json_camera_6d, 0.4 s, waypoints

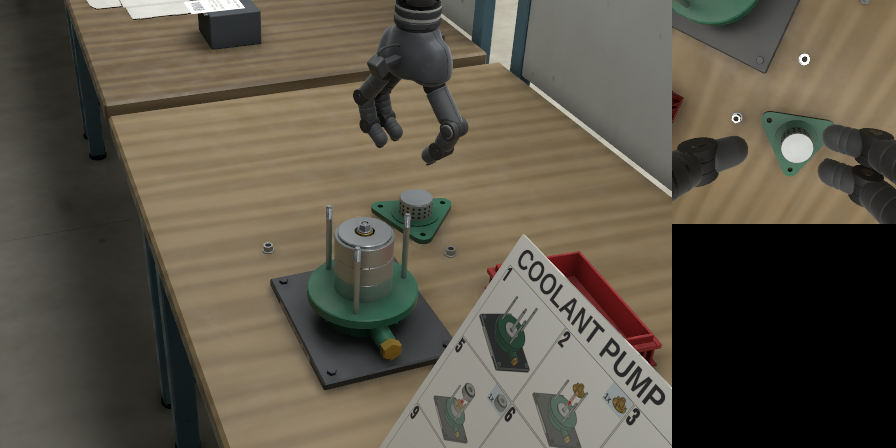R 100 -106 1278, -2 84 55, -68 -41 60, 56, tips 0 -40 164, 15 39 166, -15 39 166. Base. Camera 752, 1 -84 -54
{"arm": {"position": [0.100, -0.106, 1.278], "rotation": [-0.731, 0.361, -0.579, -0.682, -0.411, 0.604], "gripper": 0.056, "thumb": [0.000, -0.040, 0.164], "index": [0.015, 0.039, 0.166], "middle": [-0.015, 0.039, 0.166]}, "base": [0.000, 0.000, 0.000]}

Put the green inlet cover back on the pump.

{"arm": {"position": [0.118, -0.055, 1.375], "rotation": [-0.642, 0.416, -0.644, -0.767, -0.361, 0.531], "gripper": 0.056, "thumb": [0.000, -0.040, 0.164], "index": [0.015, 0.040, 0.166], "middle": [-0.015, 0.039, 0.166]}, "base": [0.000, 0.000, 0.000]}
